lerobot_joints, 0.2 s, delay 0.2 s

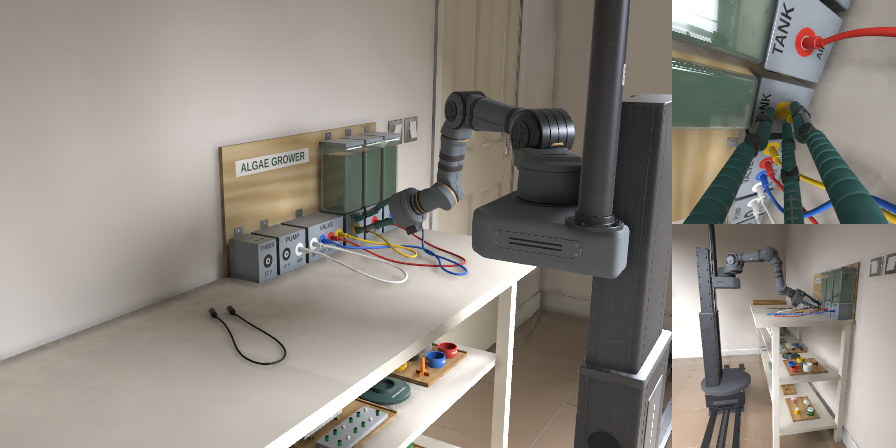R joints 62 -28 77 91 -17 -64 -126, 711 -354 922, 90 -4 -43, -25 -86 -45, 29. Torso joints 863. Base. Camera -342 1322 1414, 55 -80 -24, -83 -56 -1
{"j1.pos": 61.6, "j2.pos": -28.3, "j3.pos": 77.3, "j4.pos": 90.8, "j5.pos": -16.9, "j6.pos": -63.9, "j7.pos": -125.8, "grip.pos": 23, "t1.pos": 863.4, "forward.pos": 0.0, "left.pos": 0.0, "turn_left.pos": 0.0}

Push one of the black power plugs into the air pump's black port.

{"j1.pos": 62.8, "j2.pos": -31.1, "j3.pos": 71.5, "j4.pos": 100.8, "j5.pos": -11.9, "j6.pos": -67.9, "j7.pos": -127.6, "grip.pos": 23, "t1.pos": 863.4, "forward.pos": 0.0, "left.pos": -0.1, "turn_left.pos": 0.0}
